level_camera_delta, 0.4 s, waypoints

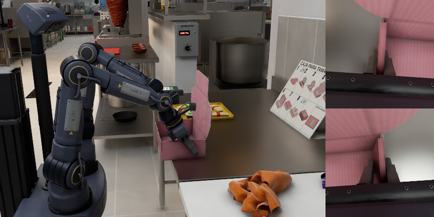R 104 529 1249, 54 84 8, 11 2 -99, 21. L 71 538 1482, 53 84 6, 11 0 -99, 9. Base. Camera 1366, -1 28 96, 100 2 0

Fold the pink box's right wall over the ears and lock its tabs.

R500503494497501501488 L499507500500500501491
